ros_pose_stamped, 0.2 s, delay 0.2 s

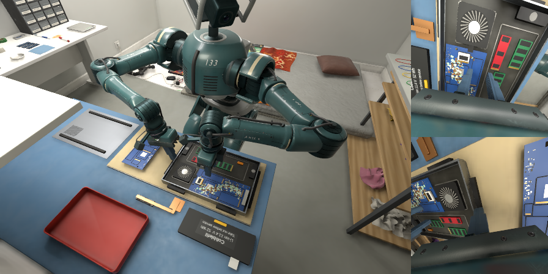R 392 86 35, -8 32 -94, 23 -92 -33, 0. L 364 240 59, -1 0 -100, -97 -24 1, 32. Base. Camera 689 463 637, -55 -41 -73, -61 80 0
right_pose: {position: {x: 0.3924, y: 0.0864, z: 0.0355}, orientation: {x: -0.978, y: -0.121, z: 0.018, w: 0.166}}
right_gripper: {position: 0.0000}
left_pose: {position: {x: 0.3638, y: 0.2401, z: 0.0592}, orientation: {x: 0.788, y: -0.615, z: -0.004, w: 0.002}}
left_gripper: {position: 0.0317}
base: {forward: 0.0000, left: 0.0000, turn_left: 0.000}

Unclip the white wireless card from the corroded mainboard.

right_pose: {position: {x: 0.3900, y: 0.0927, z: 0.0348}, orientation: {x: -0.977, y: -0.123, z: 0.019, w: 0.174}}
right_gripper: {position: 0.0003}
left_pose: {position: {x: 0.4100, y: 0.2287, z: 0.0500}, orientation: {x: 0.788, y: -0.615, z: -0.004, w: -0.003}}
base: {forward: -0.0001, left: 0.0000, turn_left: 0.000}
